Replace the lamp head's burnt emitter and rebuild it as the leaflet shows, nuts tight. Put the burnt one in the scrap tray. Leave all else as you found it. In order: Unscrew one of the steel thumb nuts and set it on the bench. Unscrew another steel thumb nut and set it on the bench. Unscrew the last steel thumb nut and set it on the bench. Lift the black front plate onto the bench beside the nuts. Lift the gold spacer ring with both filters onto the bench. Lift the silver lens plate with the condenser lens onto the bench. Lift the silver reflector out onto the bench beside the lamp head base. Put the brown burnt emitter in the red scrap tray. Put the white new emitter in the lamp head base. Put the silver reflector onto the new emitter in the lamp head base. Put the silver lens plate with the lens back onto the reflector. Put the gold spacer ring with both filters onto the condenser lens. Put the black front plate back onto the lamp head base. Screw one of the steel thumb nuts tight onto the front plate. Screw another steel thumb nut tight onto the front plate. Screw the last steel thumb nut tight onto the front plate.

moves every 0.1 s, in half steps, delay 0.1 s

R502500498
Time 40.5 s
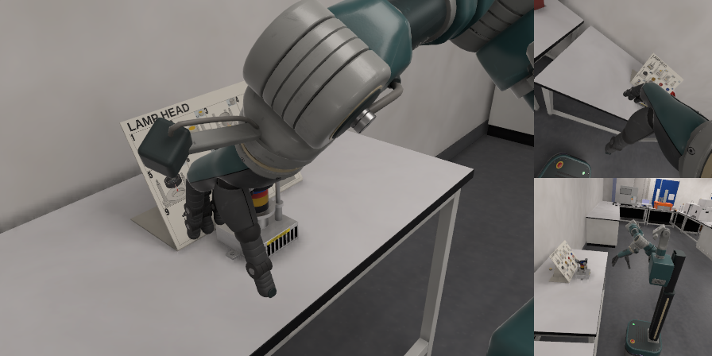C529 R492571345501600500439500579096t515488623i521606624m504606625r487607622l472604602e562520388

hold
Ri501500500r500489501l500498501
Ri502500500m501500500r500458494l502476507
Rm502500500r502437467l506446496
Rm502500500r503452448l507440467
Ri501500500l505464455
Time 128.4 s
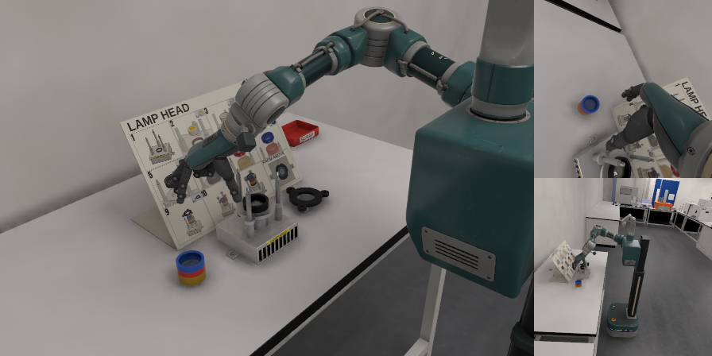C529 R475616455498600507400498508093t515493624i524601626m507600626r490540565l479538558e561556506

R575458570494520497500e590478544
R568470564496516498500l500501501e585488538
R559488555496512498500e574504533
R543520539496508498500e553516526
R527548523498506498500
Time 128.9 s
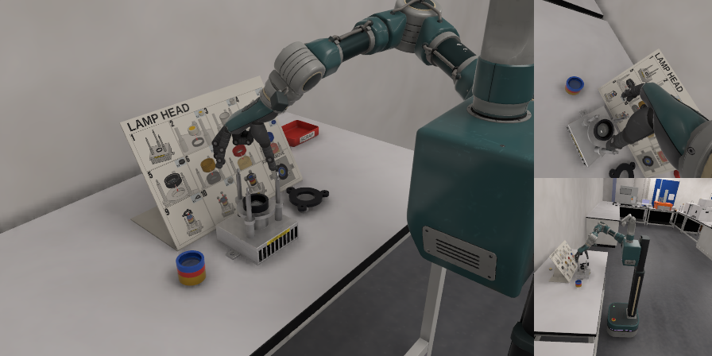C529 R491611471499600502402499521093t515493624i524601626m507600626r490540566l478539560e581554515

R511570509500504498500
R502576502
R500580496
R500576496e489540505
R502566496e490534503
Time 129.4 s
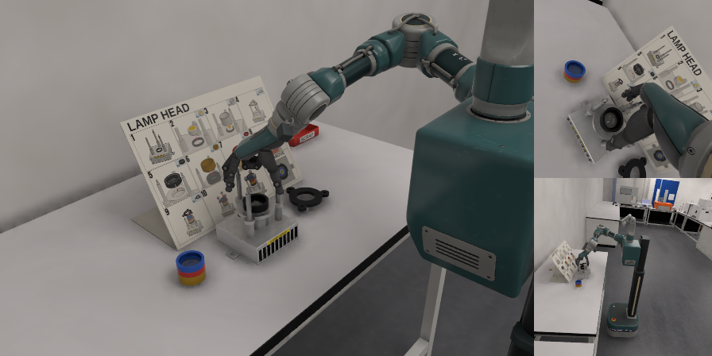C529 R492630472501600502403500523093t515493624i524601626m507600626r490540566l478539560e580564518

R502552498e494528503
R500530498
hold
R500500498
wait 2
R500500496t500505500i500496500m499496500
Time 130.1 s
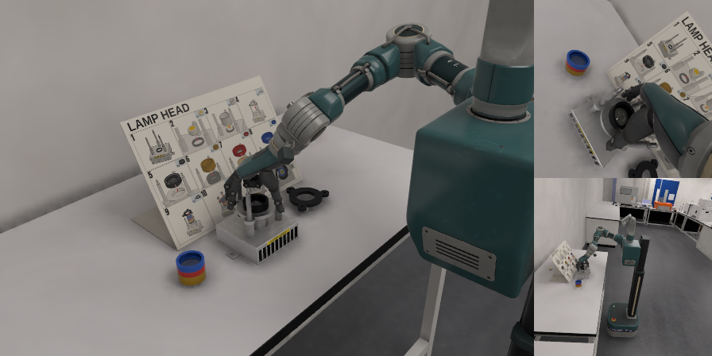C529 R492637472500600502403500523093t515493624i524601626m507600626r490540566l478539560e579568518

R500502496
Rt500504500i500497500m500496500
Rt500504500i500497500m500495500
Rt500504500i500497500
Rt500499500i500497500m500495500
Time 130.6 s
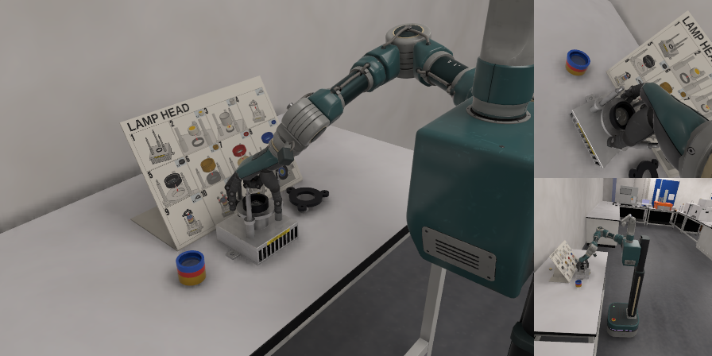C529 R492637472500600502403500523081t515498624i524594626m506593626r490540566l478539560e579568518

Ri500497500m500501500
Ri500497500m500501500
Ri500501500
Rt500508501i500498500m500495500r500500499l501500499
Rt501517501i499494500m500491499r500500497l501500497
Rt501523501i499490501m500488499
Ri499490501r500500497l501500497
Rt500522500i499489501m500488499r500500497
Rl500500498
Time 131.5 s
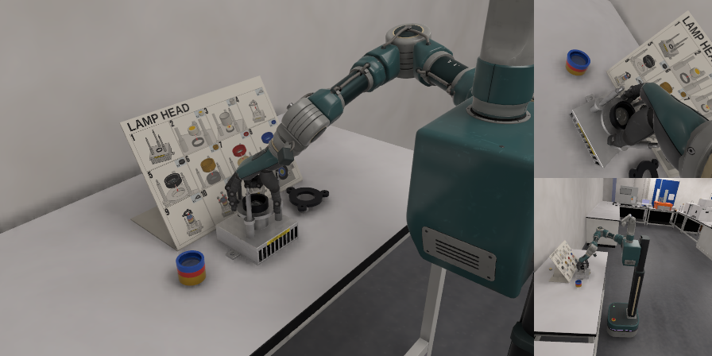C529 R492637472500600502403500523077t515501625i524592626m506593625r490540563l479539556e579568518

R498500496r500500497l500500498
hold
Rr500501497l500501498
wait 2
R500478496r500501498l500501498
R500456496
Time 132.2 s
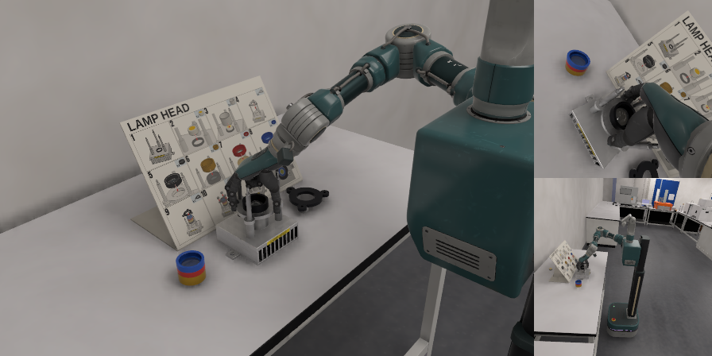C529 R492636472501600502403500523077t515500625i524591626m506592625r490541557l478541552e578568518

R500438496
R500436496r499502499l500501500
R500434498e512462497
R500436498e511460495
R500434496
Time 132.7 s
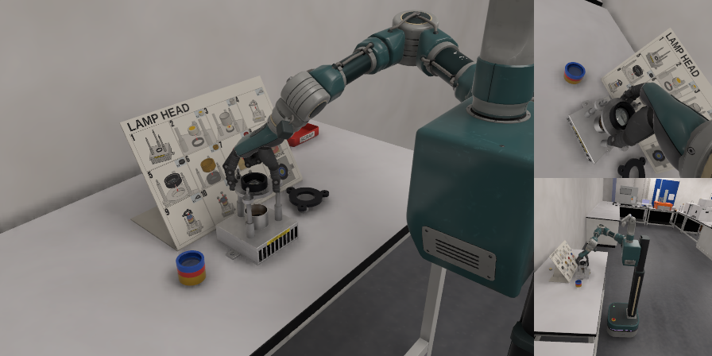C529 R492621472500600502403500523077t515500625i523591626m506592625r490543556l478542551e581559517

R497434492
R488434485
R477440473
R461460460
R452488449e440486469
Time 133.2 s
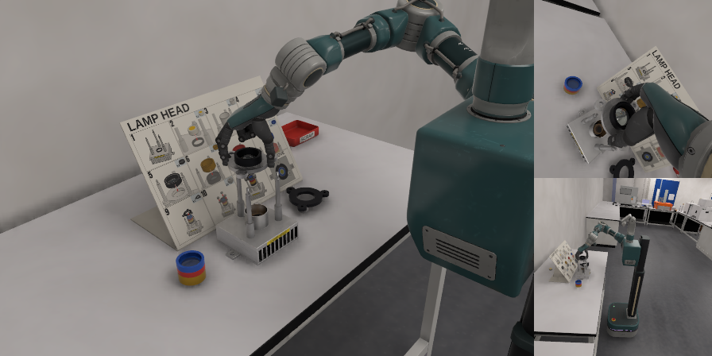C529 R488606468500600502403500523076t515500625i524591626m506592625r489543556l478542551e577551513

R441522441e425500465
R434542433e414514458
R431558428e410528454
R431562428e413534450
R436570433e419542449
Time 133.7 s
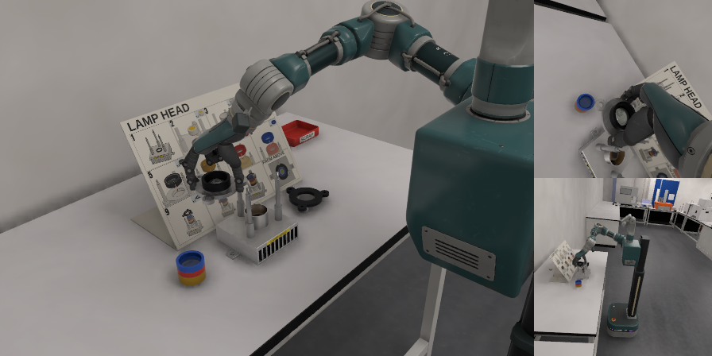C529 R471617452501600502403500523076t515500625i524591626m506592625r489543556l478542551e556555502

R443578440e427546448
R454588451e440554457
R465592464498500502500e454558465
R482582480e472556481
R493562491e485556494
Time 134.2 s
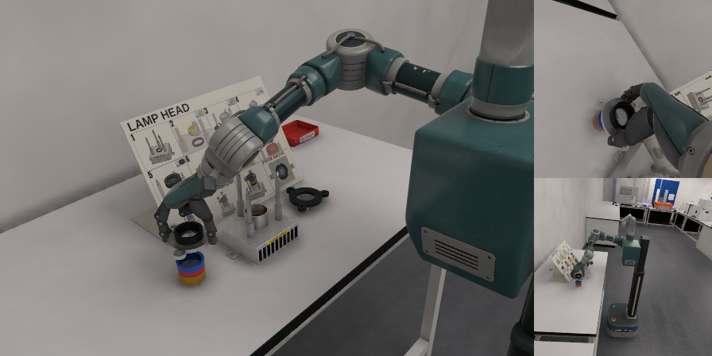C529 R460638441500600502403500523076t515500625i524591626m506592625r489543556l478542551e542568492

R500532498
hold
R502498500
hold
hold
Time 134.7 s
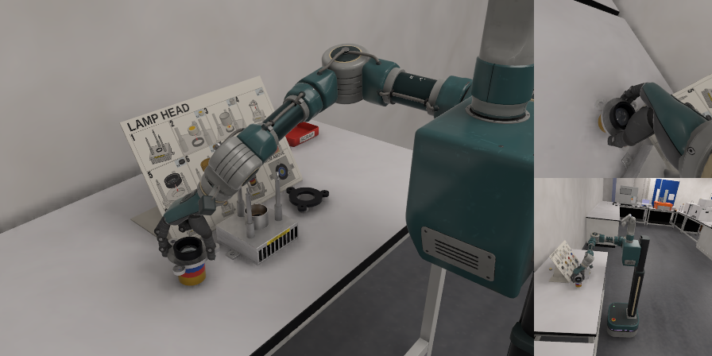C529 R460643441500600501403499523076t515500625i524591626m506592625r489543556l478542551e541572492

hold
hold
hold
R502498500
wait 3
R502510498498502500500
R502520500496504500500
R502518500
hold
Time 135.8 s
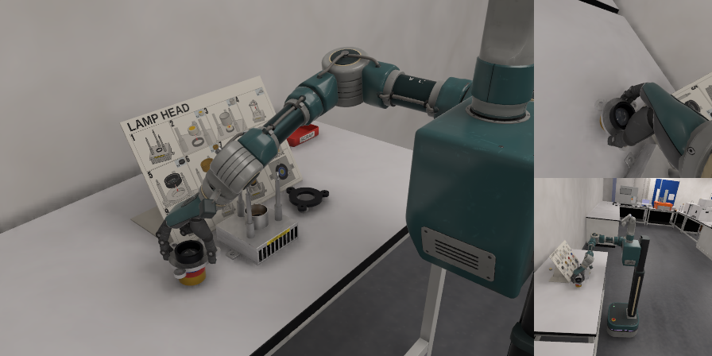C529 R460645441500600500403500524076t515500625i524591626m506592625r489543556l478542551e542574493

hold
Rt500516500i500493500m500492500
Rt500505500i500498500m500497500
R500498498t500499500i500501500m500501500
Rt500499500i500501500m500501500
Rt500499500i500502500m500502500
R502496498t500499501i500502501m500502500
R502476498t500496500i500505500m500506500r500499501l500499501
R504450502t500496500i500505500m500506500r500499502l500500503
R509422507502498502500r500498506l500499504
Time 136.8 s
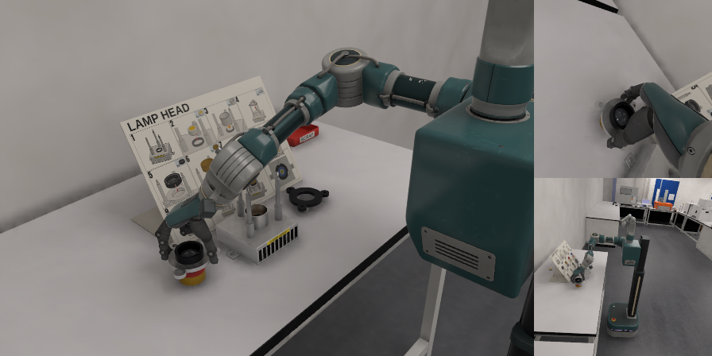C529 R460642441500600500403500525087t515495625i524597626m506598625r490542556l478542552e542572493

R518408514506496501500t500502500i500499499m500497500r500498509l501497507e524440515
R531406524508496499500t501508500i500492499m500490500e533434520
R542416535510494499500t500510500i500490499m500488500e544440527
R554432548512494499500t500509500i500490500m500490500e555454538
R563442557514492500500t500508499i500494500m500495500e565458543
